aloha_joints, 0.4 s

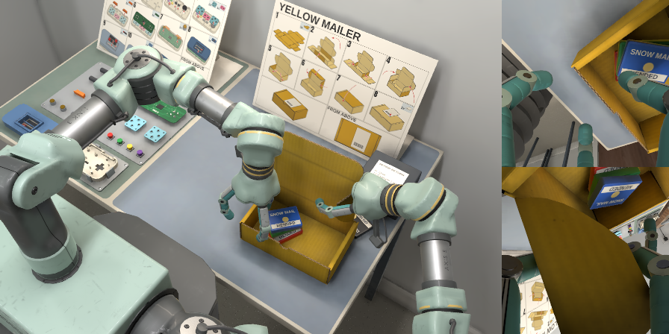R joints 63 55 -54 94 -85 82 70, 524 -190 128, 9 81 -58, -48 54 69, 48, tips 0 -31 146, 30 17 147, -26 15 147. L joints 97 2 -90 98 -112 109 56, 384 -83 107, -10 1 -100, 99 -9 -10, 78, tips 0 47 146, 41 -23 147, -41 -23 147. Torso joints 291. Base. Camera -108 -425 1015, 52 36 -78, 57 -82 0
[1.701, 0.028, -1.564, 1.708, -1.955, 1.896, 0.982, 0.55, 0.000, 0.047, 0.146, 0.041, -0.023, 0.147, -0.041, -0.023, 0.147, 1.100, 0.958, -0.939, 1.643, -1.487, 1.425, 1.223, 0.34, 0.000, -0.031, 0.146, 0.030, 0.017, 0.147, -0.026, 0.015, 0.147, 0.291, 0.000, 0.000, 0.000]

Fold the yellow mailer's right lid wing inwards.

[1.701, 0.028, -1.564, 1.706, -1.955, 1.896, 0.980, 0.55, 0.000, 0.048, 0.147, 0.040, -0.024, 0.147, -0.041, -0.024, 0.147, 1.100, 0.958, -0.939, 1.644, -1.488, 1.424, 1.224, 0.69, 0.000, -0.057, 0.146, 0.056, 0.032, 0.145, -0.056, 0.032, 0.145, 0.291, 0.000, 0.000, 0.000]
